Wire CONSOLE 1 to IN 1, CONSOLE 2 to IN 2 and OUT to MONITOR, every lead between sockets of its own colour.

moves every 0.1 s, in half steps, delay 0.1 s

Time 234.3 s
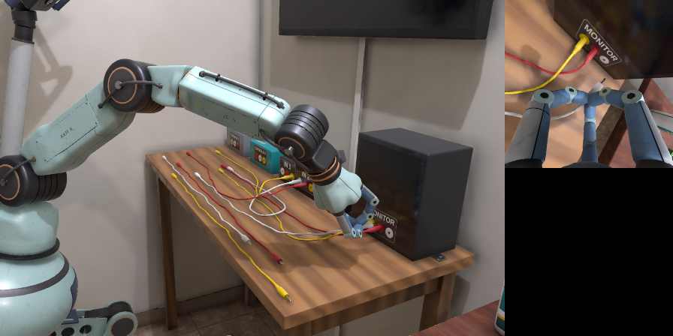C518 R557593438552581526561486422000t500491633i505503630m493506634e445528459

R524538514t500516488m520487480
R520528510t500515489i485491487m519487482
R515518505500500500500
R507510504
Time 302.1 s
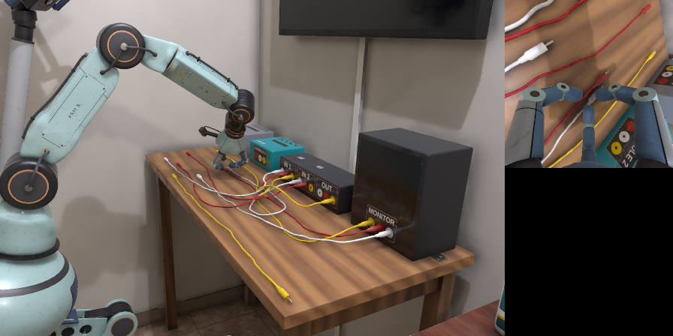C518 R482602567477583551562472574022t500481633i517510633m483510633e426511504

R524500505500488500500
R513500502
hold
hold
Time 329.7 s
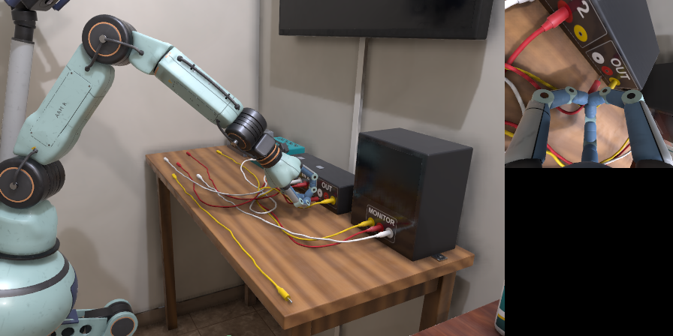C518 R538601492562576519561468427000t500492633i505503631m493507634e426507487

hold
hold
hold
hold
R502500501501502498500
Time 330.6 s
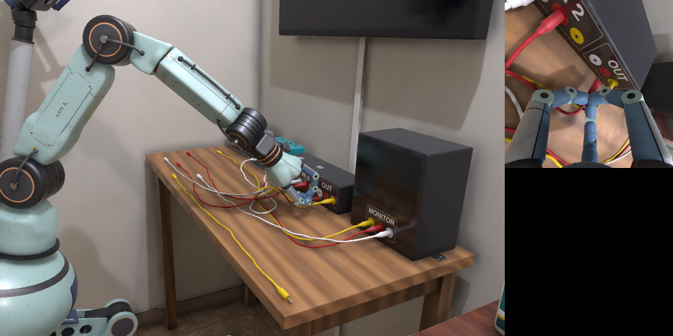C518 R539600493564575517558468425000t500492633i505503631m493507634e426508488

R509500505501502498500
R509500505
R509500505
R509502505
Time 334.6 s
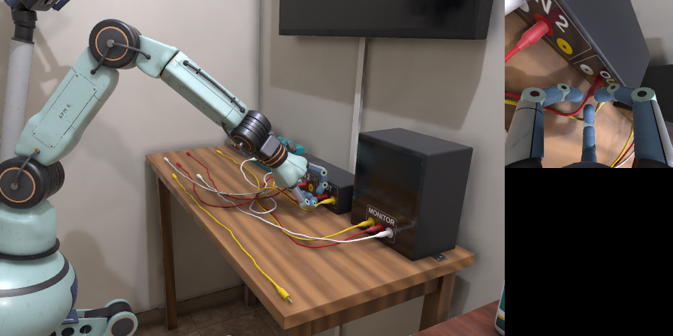C518 R544601495567572516555467423020t500481633i516509632m484509631e428509489

R496500498
R491500495
R484496492m499500501
R480490490
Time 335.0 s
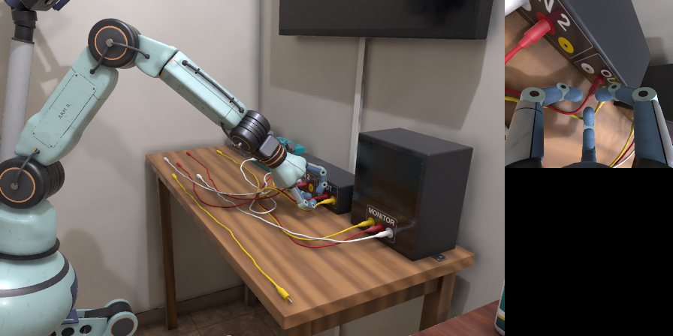C518 R543601495567572516554467423024t500481633i516509632m480511632e428509489

R477476488m501499501
R473462486m503499500
R459456497499490502500m504499500
R441456515498474504500m503499499
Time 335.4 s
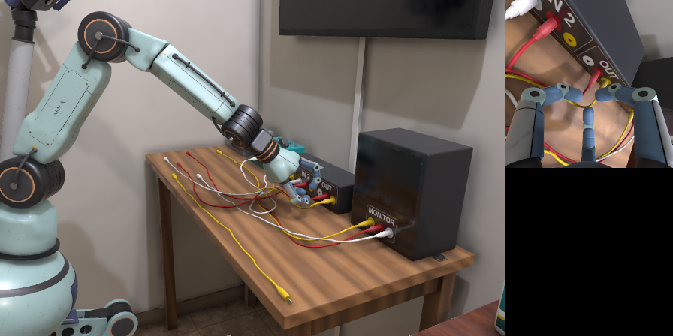C518 R538596492567572516554466423024t500481633i516509632m480511633e422505488

R428468536496460503500
R426490554495450502500
R427504564495444502500
R426508566496440504500
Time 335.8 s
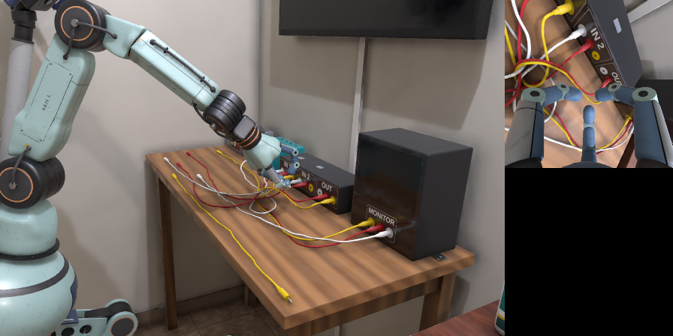C518 R523589500560574531573465441022t500481633i517509632m483510633e412499488

R426506566496440504500
R427506569496440504500
R426506568496440504500
R426506566496440503500
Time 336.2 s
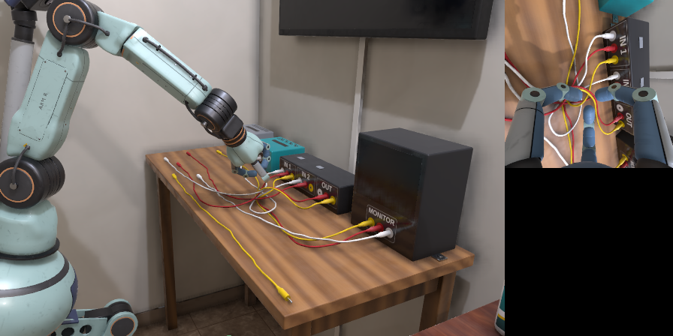C518 R507591514541576550591465478022t500481633i517509632m483510632e408498489

R426506566496442503500
R426506568496440504500
R426506566494440504500
R427508564494442504500
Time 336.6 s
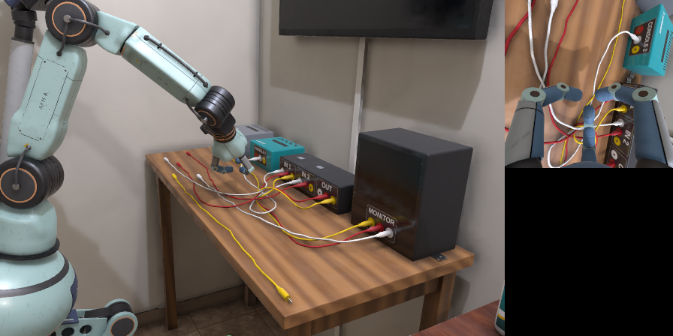C518 R490592529516579559592466520022t500481633i517509632m483510632e407498490

R426506566496442504500
R426506566496442504500
R432516560496446503500
R442530549496454503500
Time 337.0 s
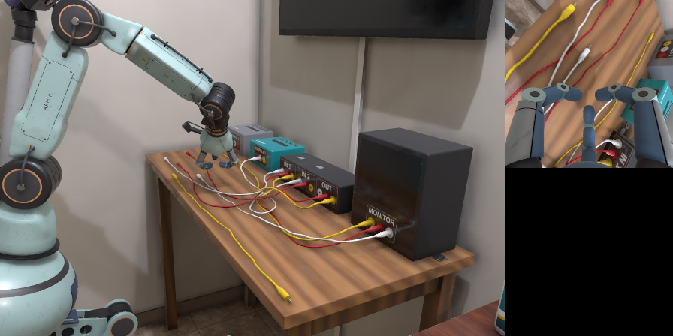C518 R474593543489582556576470558022t500481633i517509632m483510632e408498493

R463536533499470502500
R483536516499486502500
R494526504
hold
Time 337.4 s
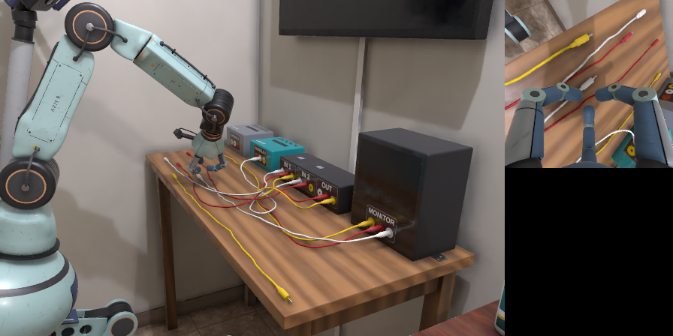C518 R465600550475583550560472575022t500481633i517509632m483510632e412501496

hold
hold
R499502502
R498506504
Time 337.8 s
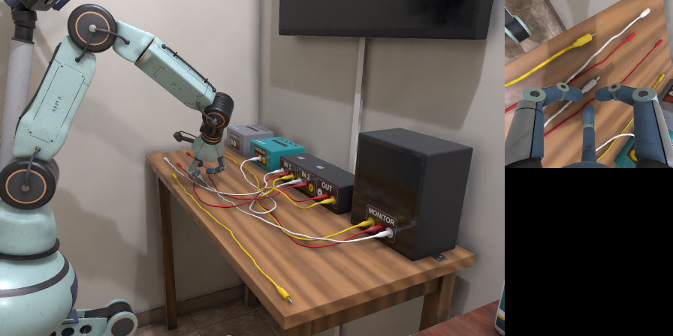C518 R465602550475583550560472575022t500481633i517509632m483510632e413501496

R496510503498502499500
R496510503
R496508504499502497500
R496510504
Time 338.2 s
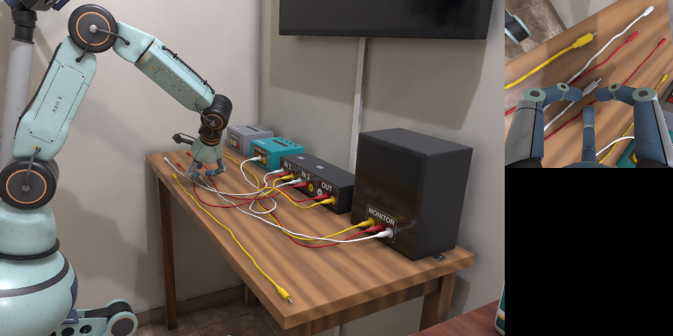C518 R464604551476583550561473575022t500481633i517509632m483510632e413501497

R496510503498500499500
R497510501
R497510501
R500512500
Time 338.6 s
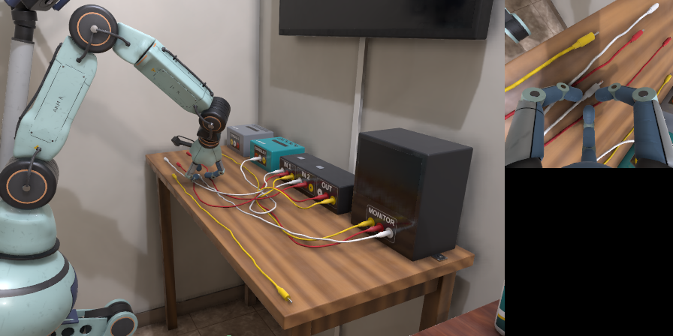C518 R463606551477584549561473575022t500481633i517509632m483510632e413501497

R500512500
R500512500
R500498500
hold
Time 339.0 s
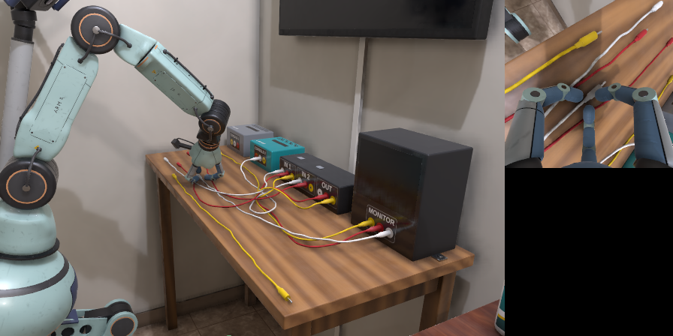C518 R463607551477584549561473575021t500482632i517509632m484510632e414502497

hold
hold
hold
hold
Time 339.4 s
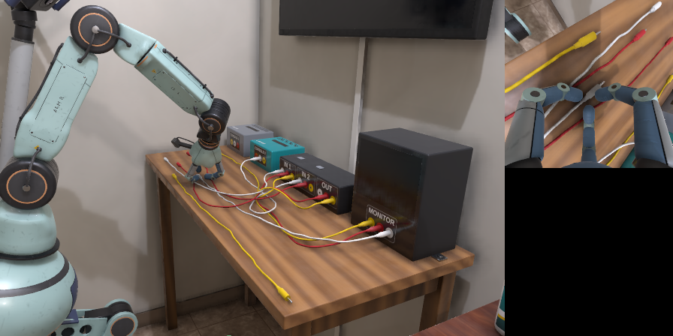C518 R463607551477584549561473575022t500481632i517509632m483510632e413502497

R502502501t500504500i496498500m504498500
R502504501
R501506503t500504500i496498500m504498500
R501506503t500504500i496498500m504497500
R501506503t500504500i496498500m504497500
